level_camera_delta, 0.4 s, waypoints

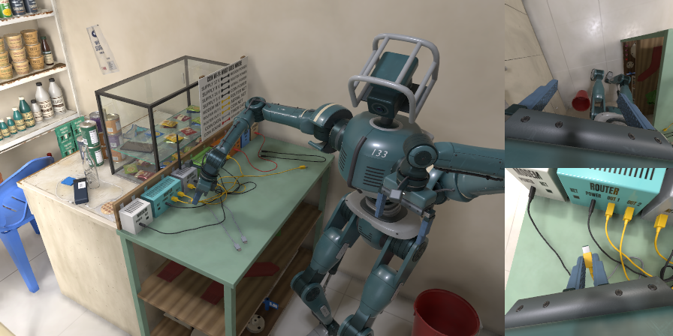R -208 934 1250, -42 91 2, 4 -1 100, 14. L 369 625 745, 0 100 0, -58 0 81, 110. Base. Camera 1800, 1 53 85, 100 -2 0

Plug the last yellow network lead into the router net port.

R417525473500552501486 L500500500500500500500 B500500500
